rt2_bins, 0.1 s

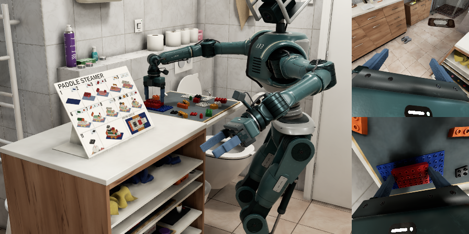R 606 -299 928, 0 0 -100, -86 50 0, 89. L 356 837 1098, 82 33 -47, 23 -94 -25, 110. Base. Camera 407 1852 1506, 4 -95 -30, -100 -4 0

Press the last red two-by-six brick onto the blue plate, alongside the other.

0 128 128 127 128 128 128 72 128 128 128 128 128 128 0 128 128 128
